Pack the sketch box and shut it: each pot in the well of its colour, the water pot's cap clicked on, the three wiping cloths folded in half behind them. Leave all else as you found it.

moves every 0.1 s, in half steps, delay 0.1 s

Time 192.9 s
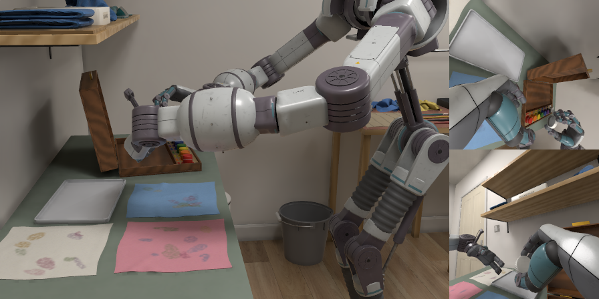C517 R457592640475552418423438484041t522526653i529587655m506587654e543568791 L452595590534511593568428484066t521485653i530399654m505399654e565553518

R503508569524506488500e478382557 L505498481473508518500
R503504569524506490500e484388548 L505496481473508518500
R505508568524504490500e489394543 L507498483473508518500
R501508567524504490500 L509498483475508518500
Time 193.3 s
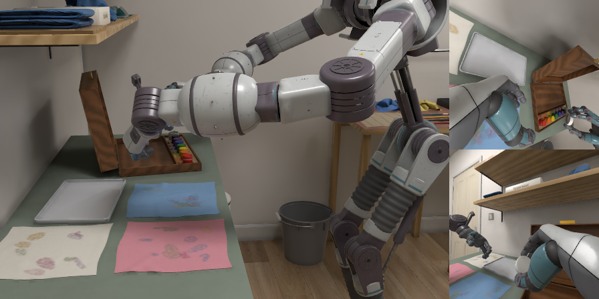C517 R457594655476566429418447478041t522526653i529587655m506587654e541547801 L454596586537533587576435493066t521485653i530399654m505399654e567548514

R501508565524506488500 L507496483475510518500
R501510565524506488500 L509500485473510516500
R499510565524506488500 L507500485473508518500
R497510564524506490500e497420516 L507498485473508518500
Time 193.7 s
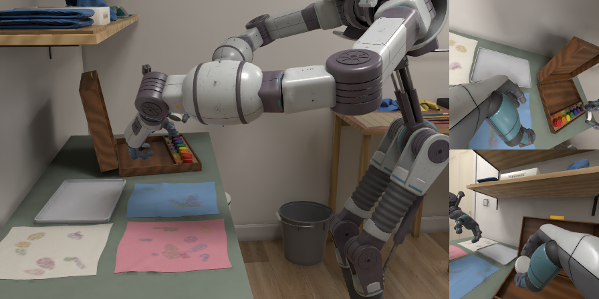C517 R458596669479578441414457474041t522526653i529587655m506587654e541531807 L455596582536553577583444499066t521485653i530399654m505399654e569543511

R495512564522506489500e498424512 L510500486473508518500
R496514562522504489500e500432510 L511500484473508518500
R494514562522504489500e503442509 L511500484475508518500
R494516560522504489500e501446506 L513504484475508516500
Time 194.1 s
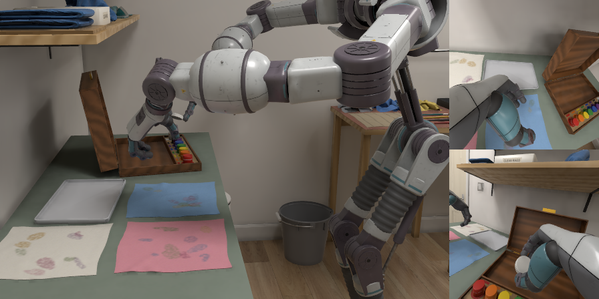C517 R457599682482587455410467472041t522526653i529587655m506587654e541518809 L457597578532571563590456504066t521485653i530399654m505399654e573539508

R492514560520506491500e501450504 L511502482473508516500
R492516560520506491500e500452502 L511502482473508518500
R492518560520504491500e498456500 L513502482473508518500e521478485
R490518559520504491500e500464500 L515504484473510518500e521480485
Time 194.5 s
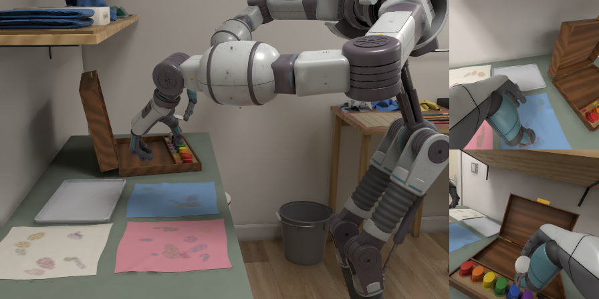C517 R456603695486594467407477472041t522526653i529587655m506587654e542509810 L459598574526585547595468506066t521485653i530399654m505399654e577535505

R486516559520506491500e504480503 L513502484473510518500
R488522559520506491500e509502508 L514506486475508516500
R488520559520504491500e511506508 L514506486475508516500
R488520559520504491500e507506505 L515506484473508518500
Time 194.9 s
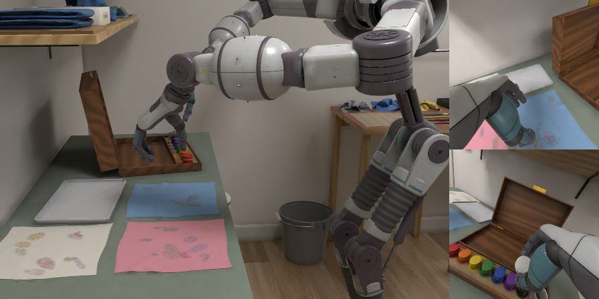C517 R454607708491598480405486473041t522526653i529587655m506587654e543507811 L461599570517594529598481505066t521485653i530399654m505399654e581533502

R489520557518504491500e504502503 L514506486473508518500
R489524557518506491500e502496502 L514508486473508516500
R487520553517506493500e500498500 L512504488475508516500
R489522545517504493500e496508497 L510504491477508516500
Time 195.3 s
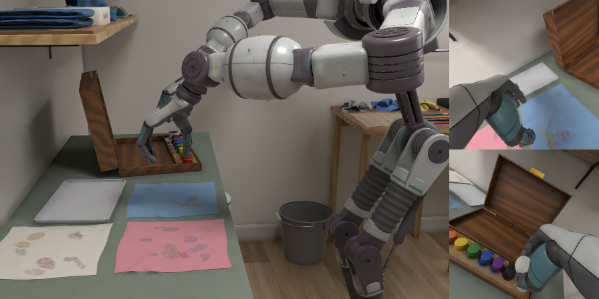C517 R452611720497600493403495475041t522526653i529587655m506587654e544507812 L464601566506599510600494501066t521485653i530399654m505399654e585531501

R495532532513502496500e496518497 L510508491484506510500
R497532520e496518497 L506506491
R498530510502500500500 L503504494
R500526502 L502506498500500500500
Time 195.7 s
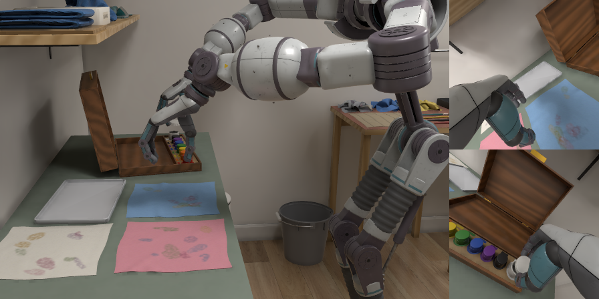C517 R450618727500600500403500476041t522526653i529587655m506587654e543511811 L465602564500600500600500498066t521485653i530399654m505399654e587532500

R498516498
R500512500 L500502500
hold
hold
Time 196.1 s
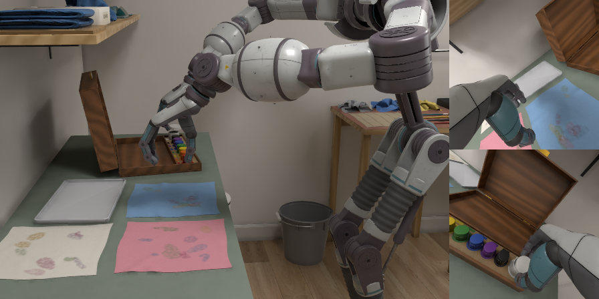C517 R450621727500600500403500476041t522526653i529587655m506587654e543512811 L465602564500600500600500498066t521485653i530399654m505399654e587532500

R500500500
hold
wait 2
R498502500498500498500
R496504497497500495500t499510499
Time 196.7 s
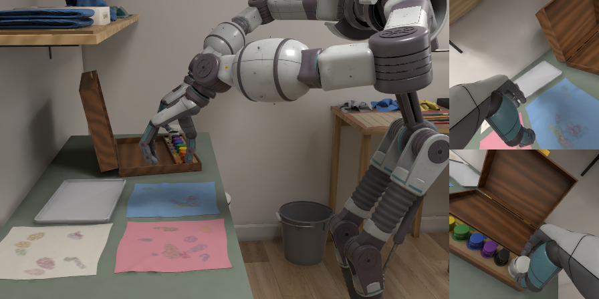C517 R450621727500600500403500476041t522526653i529587655m506587654e543512811 L465602564500600500600500498066t521485653i530399654m505399654e587532500

R493504495497500495500
R493506495497500493500t499509499i500494499
R493506495495500493500t500507499i500496499m500497500
R494506497495500493500
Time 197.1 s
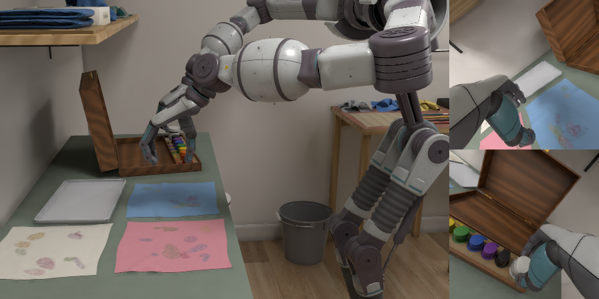C517 R449622726505600497403504476041t521526653i530587655m506587655e540511809 L465602564500600500600500498066t521485653i530399654m505399654e587532500

R496504497t501507499
hold
hold
hold
